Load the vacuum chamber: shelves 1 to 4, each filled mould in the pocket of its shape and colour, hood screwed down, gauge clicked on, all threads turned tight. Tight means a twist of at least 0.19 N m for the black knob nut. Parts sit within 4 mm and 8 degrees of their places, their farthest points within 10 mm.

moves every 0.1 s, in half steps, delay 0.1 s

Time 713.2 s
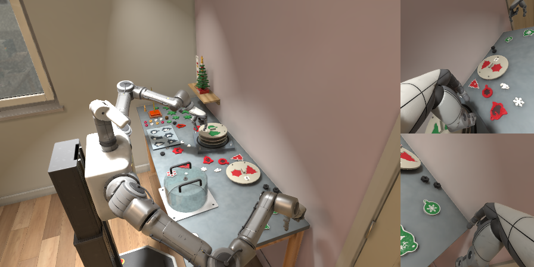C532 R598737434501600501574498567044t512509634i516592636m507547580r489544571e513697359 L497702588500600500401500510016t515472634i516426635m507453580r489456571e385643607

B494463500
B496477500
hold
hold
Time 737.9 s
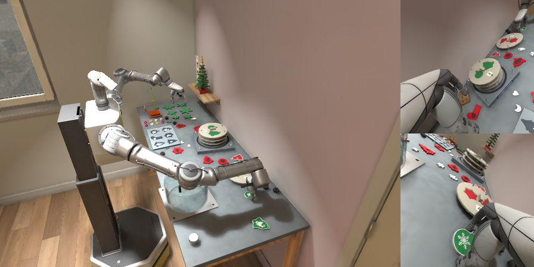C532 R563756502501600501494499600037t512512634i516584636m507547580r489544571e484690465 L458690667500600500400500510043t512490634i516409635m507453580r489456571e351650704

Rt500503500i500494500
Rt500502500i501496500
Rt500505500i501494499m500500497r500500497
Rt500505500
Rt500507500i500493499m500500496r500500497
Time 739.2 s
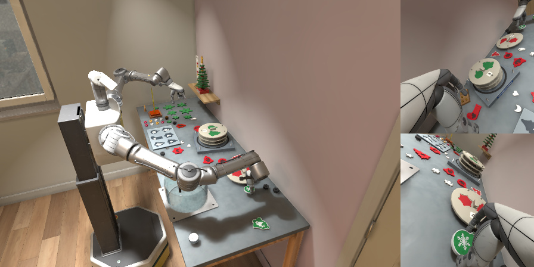C532 R562747507501600500498500600035t512513634i516580635m507547572r489545564e482687460 L458690667500600500400500510043t512490634i516409635m507453580r489456571e351650704

R457460619500524500500
R459464625502526500500
R458466627502528500500
R456466627502528500500
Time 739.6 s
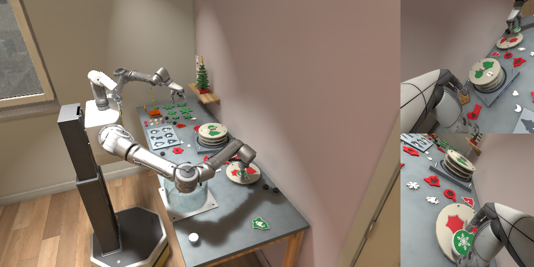C532 R554739531500600499516501599035t512513634i516580635m507547572r489545564e481685456 L458690667500600500400500510043t512490634i516409635m507453580r489456571e351650704

R457468625502526500500
R457468625502526498500e521500548
R459468625502528498500
R457468625502528500500
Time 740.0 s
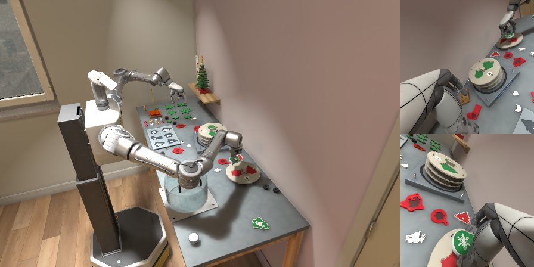C532 R545731560501600499537501593035t512513634i516580635m507547572r489545564e485685465 L458690667500600500400500510043t512490634i516409635m507453580r489456571e351650704

R457468625502528500500
R457468623502526498500
R457468623500526498500
R457468623500526500500
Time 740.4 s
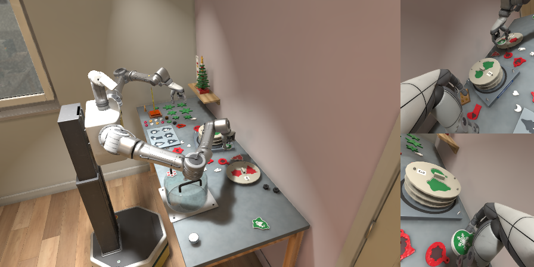C532 R537726582501600499552500586035t512513634i516580635m507547572r489545564e488686478 L458690667500600500400500510043t512490634i516409635m507453580r489456571e351650704

R459472625500528500500
R459480625502528498500
R457486625502528498500
R457490625500528498500e486490631
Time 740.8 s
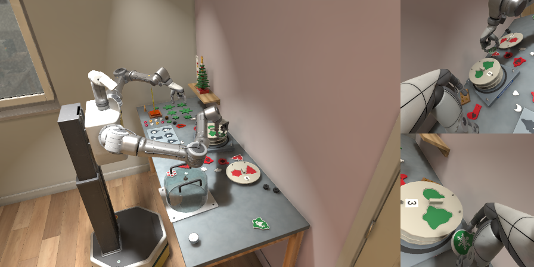C532 R528721612500600499569500572035t512513634i516580635m507547572r489545564e490687508 L458690668500600500400500510043t512490634i516409635m507453580r489456571e351650704

R457492625500528498500
R457496623500526498500
R460504613502524498500
R467508598502522498500
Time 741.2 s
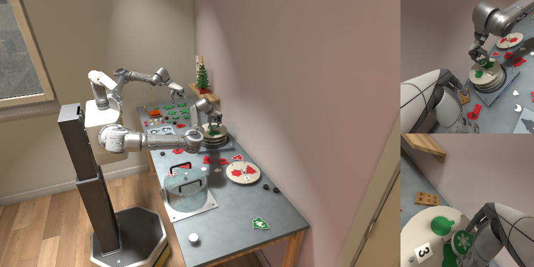C532 R521721634500600499580501560035t512513634i516580635m507547572r489545564e486685529 L458690668500600500400500510043t512490634i516409635m507453580r489456571e351650704

R475510569500516498500
R486508540500510498500
R494504515
R498500502502502500500
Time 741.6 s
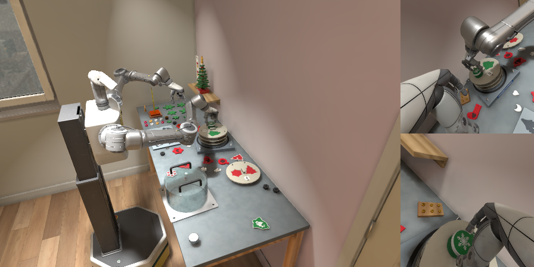C532 R516723648501600499586500551035t512513634i516580635m507547572r489545564e478684547 L458690668500600500400500510043t512490634i516409635m507453580r489456571e352650704

hold
hold
hold
hold
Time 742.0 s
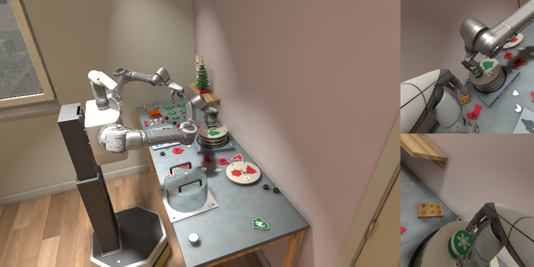C532 R516723648500600500586500551035t512513634i516580635m507547572r489545564e478684547 L458690667500600500400500510043t512490634i516409635m507453580r489456571e351650704

hold
R501498494
hold
R499498496
hold
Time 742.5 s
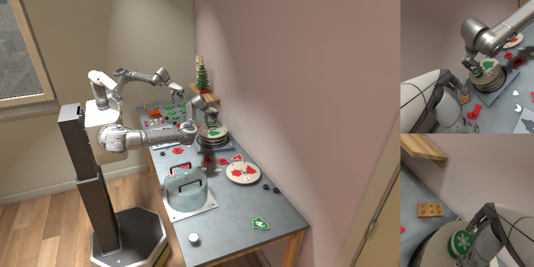C532 R517723648500600500586500551035t512513634i516580635m507547572r489545564e478684547 L458690667500600500400500510043t512490634i516409635m507453580r489456571e351650704

hold
R500500498500504500500
R502504498500508500500
R503512496
R501520494
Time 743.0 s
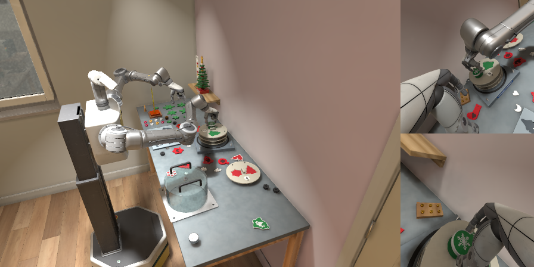C532 R517723648500600500587500549035t512513634i516580635m507547572r489545564e477684548 L458690667500600500400500510043t512490634i516409635m507453580r489456571e351650704

R501522494500502500500
R501514496t501505500i500496499m500500499r500501499
R498506498t500502500i500499500r500500499
R496502497t500499500i500501500m500500501r500499500
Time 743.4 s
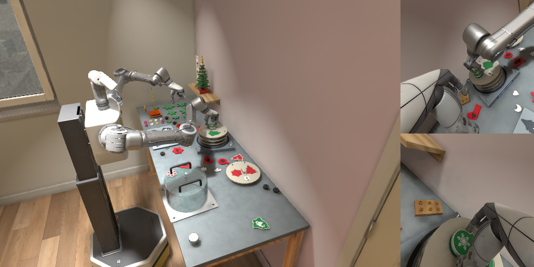C532 R518728648500600499588500547035t512513634i516581635m507547572r489545564e476687548 L458690667500600500400500510043t512490634i516409635m507453580r489456571e351650704

Rm500500501r500499501
Rt500499500
Rt500499500i500501500
Rt499497500i500503500
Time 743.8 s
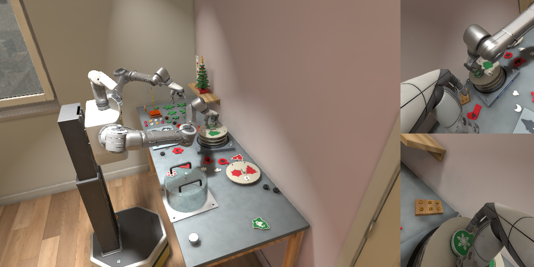C532 R517728648500600499588500547037t512511634i516582635m507547573r489544565e476687548 L458690667500600500400500510043t512490634i516409635m507453580r489456571e351650704

Rt499495500i500508500m500500502r500500502
Rt499497500i500508500m500500505r500500504
Rt500499500i500506500m500500506r500499505
R498498498t500502500e504482501
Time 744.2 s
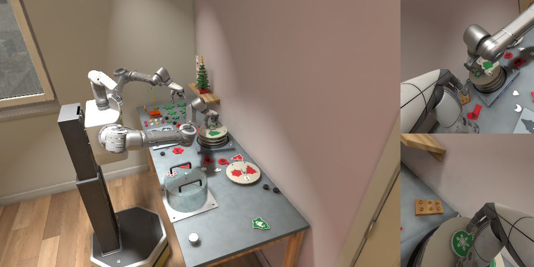C532 R517728648500600499588500547044t512507634i516589635m507547575r489544567e476687548 L458690667500600500400500510043t512490634i516409635m507453580r489456571e351650704

Rt500503500m500500503r500500503e513460496
Re517444496
Re516434500
Re512432502
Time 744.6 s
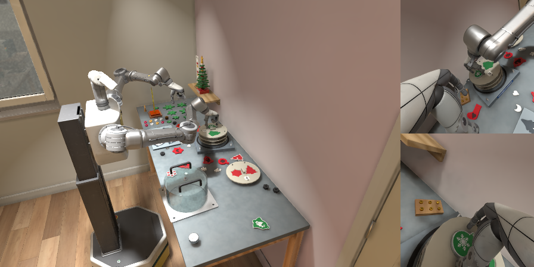C532 R517728648501600499588500547043t512509634i516591635m507547580r489544571e479681547 L458690667500600500400500510043t512490634i516409635m507453580r489456571e351650704

Re507438507
hold
hold
hold
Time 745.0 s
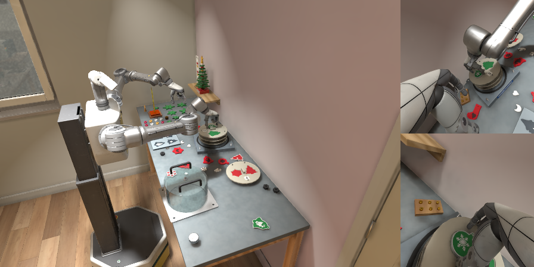C532 R517728648501600499588500547043t512510634i516591635m507547580r489544571e481669546 L458690667500600500400500510043t512490634i516409635m507453580r489456571e351650704

hold
R499484494
R502472486502500500500
R509466453502502500500
R519472418502506500500t500498500i500503500e536484425
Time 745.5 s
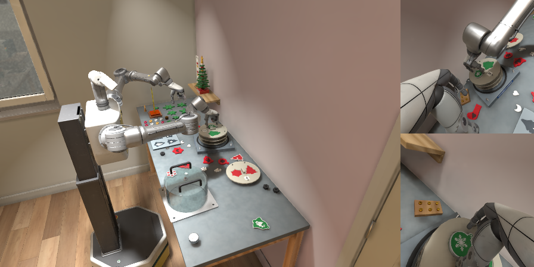C532 R518726647500600500588500547043t512510634i516591635m507547580r489544571e482668545 L458690668500600500400500510043t512490634i516409635m507453580r489456571e351650704

R527480387500508500500t499495500i500506500e541488401
R534490372500510500500t499493500i500507500e539488391
R535502366500510502500
R533506365500510502500
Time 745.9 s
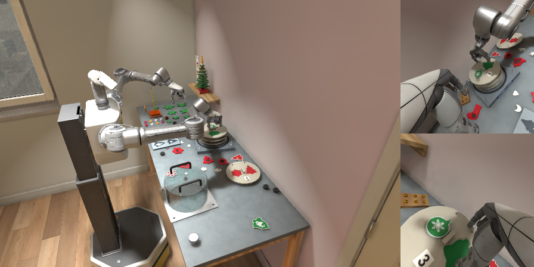C532 R523722627501600501590499543050t511506634i516597635m507547580r489544571e490665526 L458690667500600500400500510043t512490634i516409635m507453580r489456571e351650704

R532510367498510502500
R533516365498510502500e509502390
R533518365498508502500e503498391
R532518367500508502500e495502390
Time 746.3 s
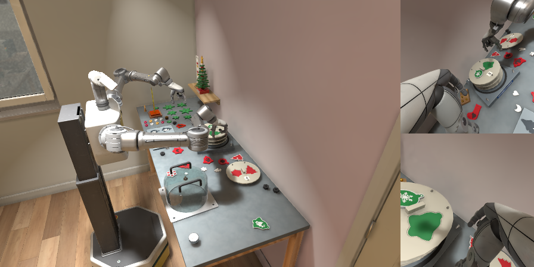C532 R530724597501600501593499536054t511503634i516599635m507547580r489544571e494665495 L458690667500600500400500510043t512490634i516409635m507453580r489456571e351650704

R532520367500510502500e489506397
R532520369500510500500e485504403
R532520369498510500500e478502404
R532518369500510500500e475500409
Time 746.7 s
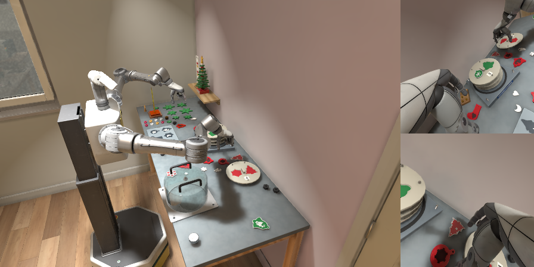C532 R537728571501600501596499530054t511503634i516599635m507547580r489544571e490666473 L458690667500600500400500510043t512490634i516409635m507453580r489456571e351650704

R532518369500510500500e471498413
R532520369500510500500e466498416
R532520369500510502500e463494422 Le508510501
R532518369500510502500e461492425
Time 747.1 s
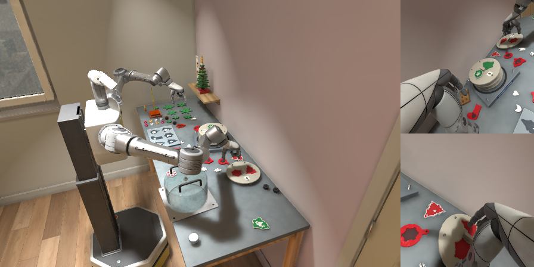C532 R544733545500600501597499523054t511503634i516599635m507547580r489544571e483665455 L458690667500600500400500510043t512490634i516409635m507453580r489456571e351649704

R532518369500508500500e462492431
R534516372500508500500
R532518369498510500500
R532518371498510500500
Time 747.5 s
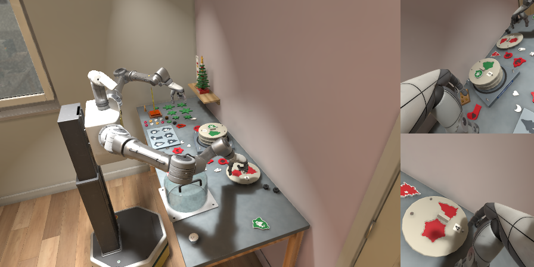C532 R550736521500600501598500518054t511503634i516599635m507547580r489544571e477663444 L458690667500600500400500510043t512490634i516409635m507453580r489456571e351650704

R532520371500510500500
R532518371500510498500e469490467
R532516371500510498500
R532518371500510500500
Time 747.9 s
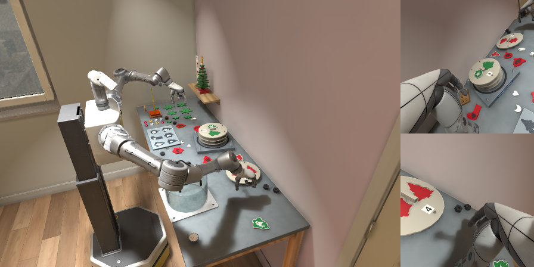C532 R557740495500600500599500511054t511503634i516599635m507547580r489544571e469661434 L458690667500600500400500510043t512490634i516409635m507453580r489456571e351650704

R532518371500510500500
R532516373498510498500
R528516381498510498500
R524514398500508500500e500502500
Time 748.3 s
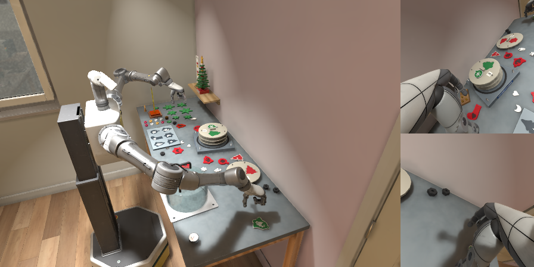C532 R564744469500600500600500504054t511503634i516599635m507547580r489544571e464661429 L458690667500600500400500510043t512490634i516409635m507453580r489456571e351650704

R517510426500506500500e503498505
R511502455
R503500480
hold
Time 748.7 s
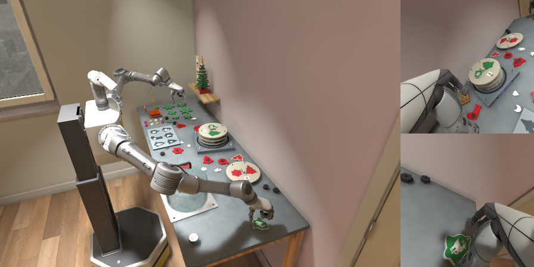C532 R568747452500600501600500500054t511503634i516599635m507547580r489544571e464661429 L458690667500600500400500510043t512490634i516409635m507453580r489456571e351650704

R498498500
hold
R498500502
R495510503498504498500
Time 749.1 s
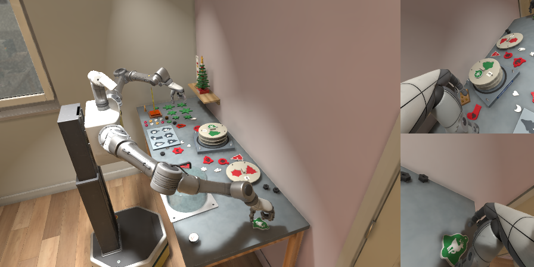C532 R569747451500600501600500500054t511503634i516599635m507547580r489544571e464661429 L458690667500600500400500510043t512490634i516409635m507453580r489456571e351650704

R493522505498508498500
R493534505498508498500
R493536505500506498500t500502500i500498500
R495532503500504498500t501505500i500495500
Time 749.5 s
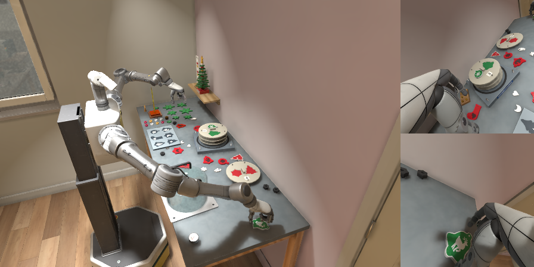C532 R568752452501600500600499495054t511503634i516599635m507547580r489544571e464664429 L458690667500600500400500510043t512490634i516409635m507453580r489456571e351650704

R498524502t501505500i500495500
R498512500t501505500i500495500
Rt501505500i500495500
R498500500i500495500
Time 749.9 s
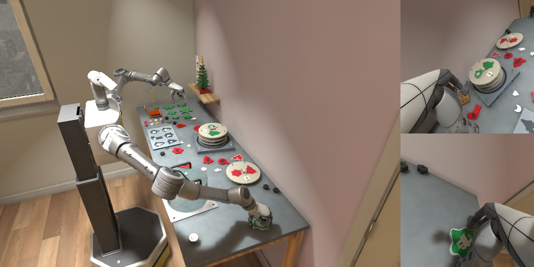C532 R568756452501600500600499494046t512507634i516593635m507547580r489544571e465668430 L458690667500600500400500510043t512490634i516409635m507453580r489456571e351650704

R498500500t500501500i500499500
Rt500506500i500495500m500500499r500500499
Rt500506500m500500496r500500497
Rt500507500i500494500
Rt500507500m500500496r500500497
Rt500507500m500500497r500500497
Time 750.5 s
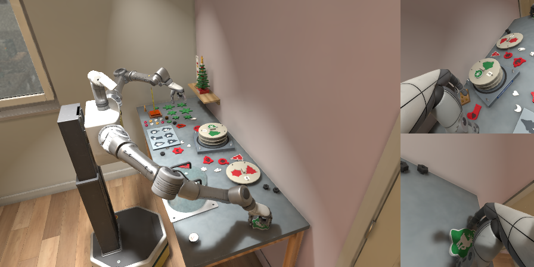C532 R568757452501600500600499494045t512508634i516591635m507547577r489544569e465668430 L458690667500600500400500510043t512490634i516409635m507453580r489456571e351650704

Rt500507500m500500497r500500497
Rt500507500m500500497r500501497
hold
R498498500
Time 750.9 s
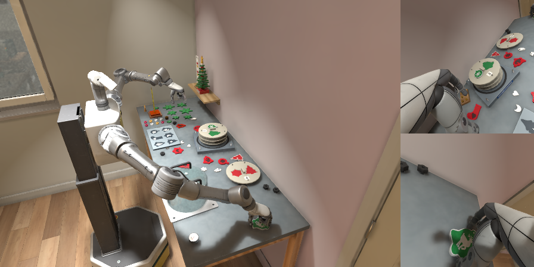C532 R568757452501600500600499494045t512508634i516590635m507547573r489544565e465668430 L458690667500600500400500510043t512490634i516409635m507453580r489456571e351650704

R498486500
R497472504
R495452517500498500500
R488442537500496502500t500507500i501495500m500501499r500500499
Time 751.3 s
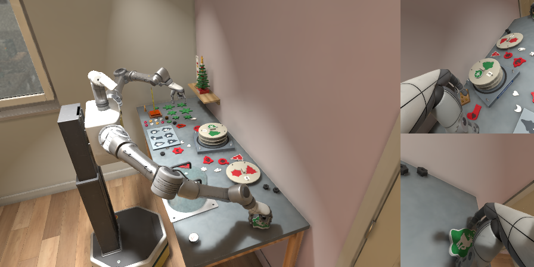C532 R567752454501600500600499494044t512508634i516591635m507547572r489545564e464665429 L458690667500600500400500510043t512490634i516409635m507453580r489456571e351650704

R479444574500492502500
R470458607500488502500t500507500
R465470624500486502500t500507500e512488512
R462474628500484500500t500506500e521492521
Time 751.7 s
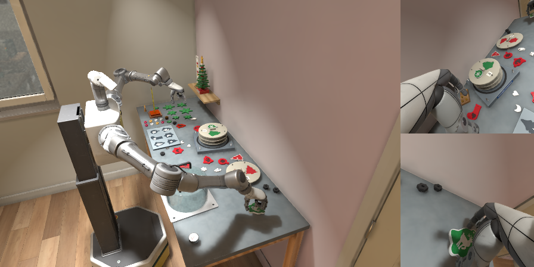C532 R563744469501600499600499500045t512509634i517591635m507548571r489545563e464661429 L458690667500600500400500510043t512490634i516409635m507453580r489456571e351650704

R462476628500484500500t500506500i500494500
R462478628500484502500
R464476626502484502500
R464476628502484500500
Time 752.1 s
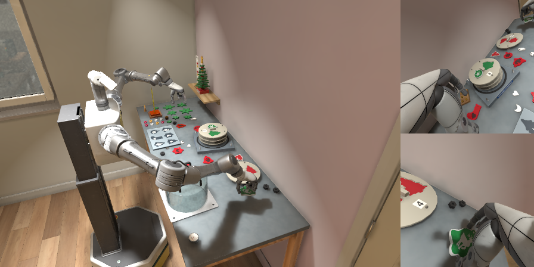C532 R555739499500600499599500513045t512509634i517591635m507548571r489545563e469661435 L458690667500600500400500510043t512490634i516409635m507453580r489456571e351650704

R463476626500484500500e537504546
R463478626500486500500e540504555
R463478626500486500500e546504560
R462478628502484502500
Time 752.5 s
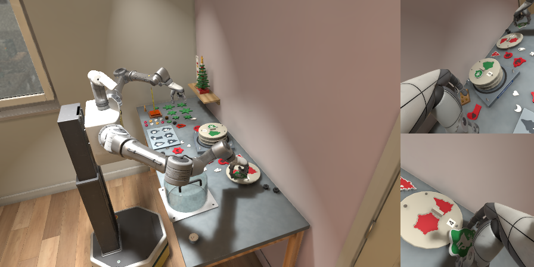C532 R548734524501600499597499523045t512509634i516591635m507548571r489545563e477662444 L458690667500600500400500510043t512490634i516409635m507453580r489456571e351650704

R464476628502484502500
R464476626502484500500
R463478626500484500500e542508583
R463478626500484500500e541502591
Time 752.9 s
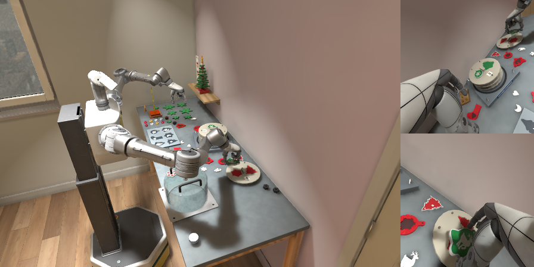C532 R541730551500600500594500534045t512509634i516591635m507548571r489545563e485664459 L458690667500600500400500510043t512490634i516409635m507453580r489456571e351650704

R464476626500486500500e538502597
R464474626502486500500e532502598
R463478624502484500500e526504597
R463476624502484498500e522500605
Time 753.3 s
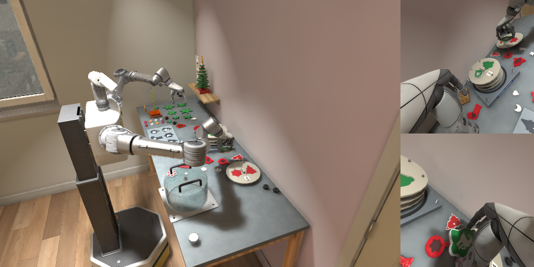C532 R535726574500600499591501542045t512509634i516591635m507548571r489545563e490664473 L458690667500600500400500510043t512490634i516409635m507453580r489456571e351651704

R463480624500484498500e516502608
R463480626500484498500e511496613
R463488626500484500500
R463494624502486500500
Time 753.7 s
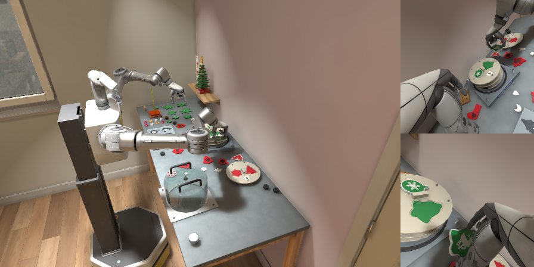C532 R527723600500600499585500552045t512509634i516591635m507548571r489545563e494663495 L458690667500600500400500510043t512490634i516409635m507453580r489456571e351650704

R466496614502486500500
R471500597502488498500e488508593
R479498570502492498500
R487498543502494498500
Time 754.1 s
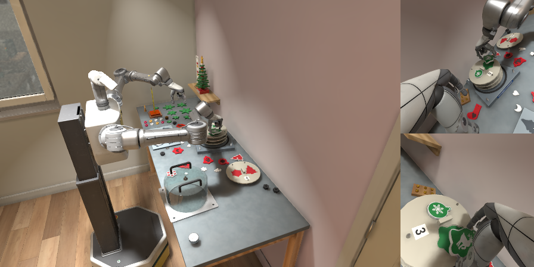C532 R521722622500600499580501560045t512509634i516591635m507548571r489545563e492664516 L458690668500600500400500510043t512490634i516409635m507453580r489456571e351650704

R493500517
hold
hold
hold
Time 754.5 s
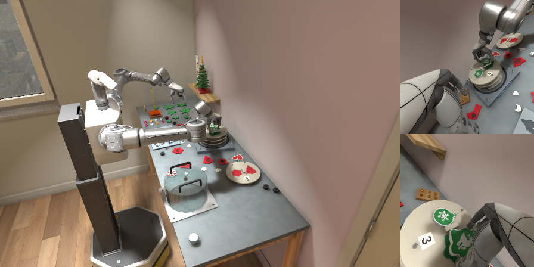C532 R520723627500600500579500561045t512509634i516591635m507548571r489545563e491664521 L458690667500600500400500510043t512490634i516409635m507453580r489456571e351650704

R498508498500502500500
R499520496500504500500
R499526496
R498522498t500505500i500496500
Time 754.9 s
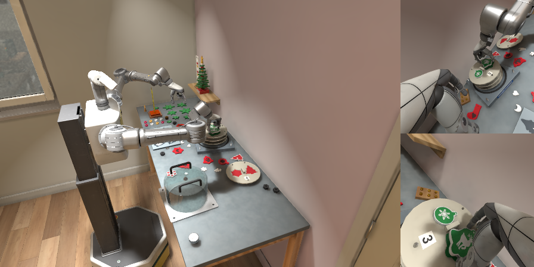C532 R520726626500600499580500560045t512509634i516591635m507548571r489545563e491667521 L458690668500600500400500510043t512490634i516409635m507453580r489456571e351650704

R498512498t500502500i500499500
R498504498t500499500i500501500
hold
Rt500499500i500501500
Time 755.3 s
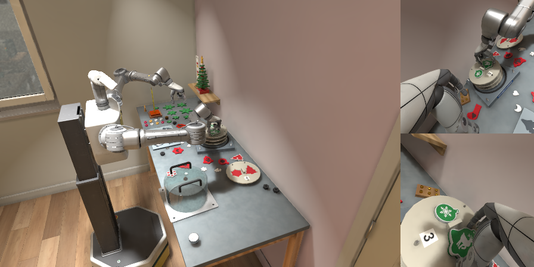C532 R520728626500600500580500560046t512508634i516592635m507548571r489545563e491668522 L458690667500600500400500510043t512490634i516409635m507453580r489456571e351650704

Rt500499500
Rt499497500i500503500
Rt499496500i500504500m500500501r500500501
Ri500505500m500499505r500499504
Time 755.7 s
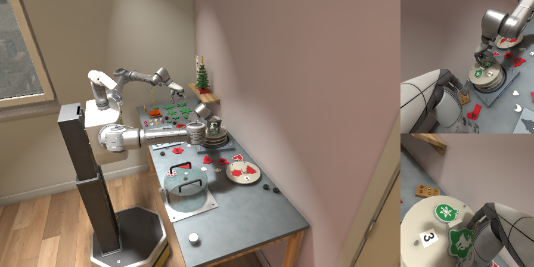C532 R520728626500600500580500560050t511505634i516595635m507548571r489545564e491668522 L458690667500600500400500510043t512490634i516409635m507453580r489456571e351650704

R499496496t500499500i500503500m500500506r500499506
R499484496m500500506r500499505
R502472490500498500500t500502500i500498500m500500505r500500504
R516466462500486500500t501505500i500495500e510476463
